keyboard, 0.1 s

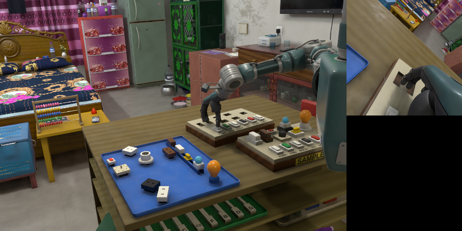R 127 456 1211, -1 100 0, -49 0 87, 64, tips 14 6 124, 24 85 126, 6 85 126, -10 40 64, -21 39 58. Base. Camera 528, -2 33 94, 100 6 0

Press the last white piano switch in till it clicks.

> d1 f1 x3
